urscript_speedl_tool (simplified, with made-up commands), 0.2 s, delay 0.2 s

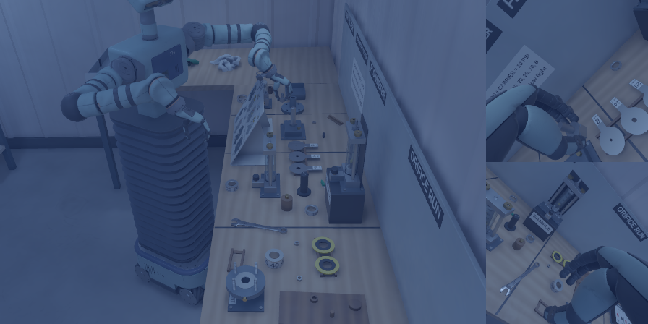R -183 765 1275, 0 100 0, 98 0 -19, 40, tips 12 13 104, 20 65 105, 5 66 105. L 131 876 1759, 0 100 0, -100 0 1, 17, tips 13 -23 104, 20 -52 105, 6 -54 105. Base. Camera 1148, -2 56 83, 100 4 0

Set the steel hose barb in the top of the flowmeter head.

right: speedl(in_tool([-0.008, -0.003, 0.002, 0.00, 0.02, 0.00]), a=5)
right: rq_move(127)
right: set_thumb([0.000, 0.000, 0.000])
right: set_index([0.000, 0.000, 0.000])
right: set_middle([0.000, 0.000, 0.000])
left: speedl(in_tool([0.007, 0.004, -0.002, 0.00, 0.00, 0.00]), a=5)
left: rq_move(249)
left: set_thumb([0.000, 0.000, 0.000])
left: set_index([0.000, 0.000, 0.000])
left: set_middle([0.000, 0.000, 0.000])
set_base([0.095, -0.263, 0.19])
